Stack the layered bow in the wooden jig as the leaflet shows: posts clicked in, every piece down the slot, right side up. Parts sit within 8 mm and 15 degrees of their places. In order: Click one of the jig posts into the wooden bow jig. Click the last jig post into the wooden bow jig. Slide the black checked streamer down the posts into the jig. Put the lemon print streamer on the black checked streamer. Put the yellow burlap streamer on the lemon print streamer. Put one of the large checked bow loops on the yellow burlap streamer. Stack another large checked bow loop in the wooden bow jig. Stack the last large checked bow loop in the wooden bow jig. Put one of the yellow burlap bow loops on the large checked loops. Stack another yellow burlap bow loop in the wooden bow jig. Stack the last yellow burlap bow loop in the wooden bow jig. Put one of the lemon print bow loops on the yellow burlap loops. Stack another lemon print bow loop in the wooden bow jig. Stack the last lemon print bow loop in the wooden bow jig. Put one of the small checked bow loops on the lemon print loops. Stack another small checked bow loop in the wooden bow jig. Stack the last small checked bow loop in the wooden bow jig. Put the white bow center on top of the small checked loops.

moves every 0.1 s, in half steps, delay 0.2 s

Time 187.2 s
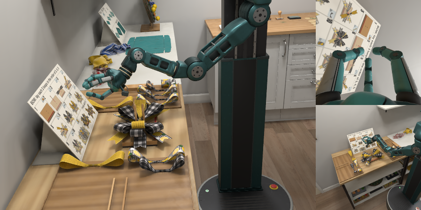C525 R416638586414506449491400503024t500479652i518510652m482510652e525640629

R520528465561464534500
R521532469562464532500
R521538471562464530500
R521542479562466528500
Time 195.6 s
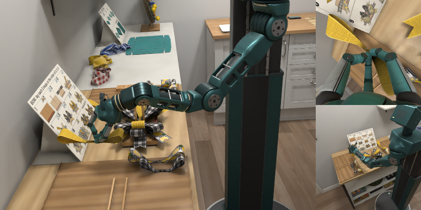C525 R429665538449586505586551497000t500501647i510506653m490506654e531643561

R519490549504518501500
R521490550504518499500
R523490550504520499500
R523490548504520499500
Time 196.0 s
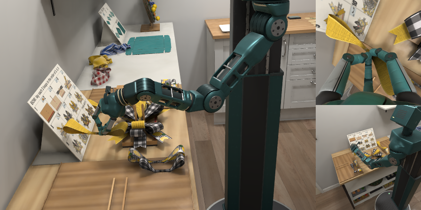C525 R432662548450586513585551488000t500501647i510506653m490506654e533645563

R525490548504520499500
R527488549502520500500
R529488547502520500500
R531490545502520500500
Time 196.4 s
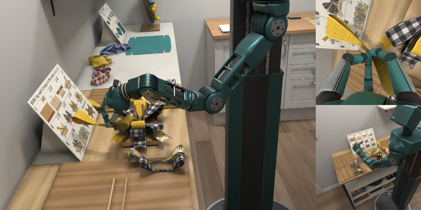C525 R437660559453585522583551477000t500501647i510506653m490506654e534648564

R531490545500522500500
R534490544500522500500
R534490542500522500500
R536492542500522500500
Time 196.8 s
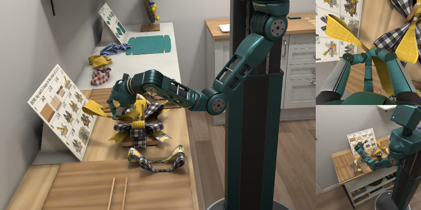C525 R443658569456585529578552465000t500501647i510506653m490506654e536650566

R538490542500522500500
R540492541498522500500
R540492539498522500500
R541492537498522502500
